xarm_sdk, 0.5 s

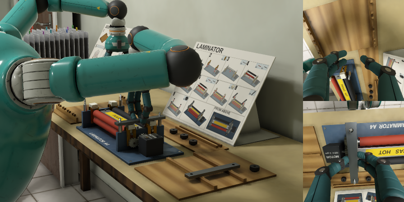R 409 -118 900, 0 3 -100, 1 100 3, 17, tips 0 -18 145, 12 16 146, -12 15 146. L 522 262 952, -1 0 -100, 96 -27 -1, 32, tips 0 25 145, 12 -24 147, -12 -24 147. Base. Camera -275 -1378 1308, 48 84 -24, 87 -50 0
right.set_servo_cartesian([408.9, -117.7, 899.5, 178.5, 0.0, 179.4])
right.set_gripper_position(113)
right.move_thumb(0.0, -18.4, 145.1)
right.move_index(11.5, 15.5, 146.2)
right.move_middle(-11.5, 15.5, 146.1)
left.set_servo_cartesian([521.8, 262.1, 952.4, -179.5, 0.1, 74.1])
left.set_gripper_position(217)
left.move_thumb(0.0, 25.3, 145.4)
left.move_index(11.5, -24.0, 146.7)
left.move_middle(-11.5, -24.0, 146.5)
base.move(0.0, 0.0, 0.0)

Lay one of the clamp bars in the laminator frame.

right.set_servo_cartesian([408.8, -117.7, 899.6, 178.5, 0.0, 179.4])
right.set_gripper_position(158)
right.move_thumb(0.0, -22.3, 145.2)
right.move_index(11.5, 19.8, 146.5)
right.move_middle(-11.5, 19.8, 146.4)
left.set_servo_cartesian([521.4, 262.3, 952.6, -179.6, 0.1, 74.1])
left.set_gripper_position(216)
left.move_thumb(0.0, 25.4, 145.4)
left.move_index(11.5, -23.3, 146.6)
left.move_middle(-11.5, -23.3, 146.4)
base.move(0.2, 0.2, 0.0)
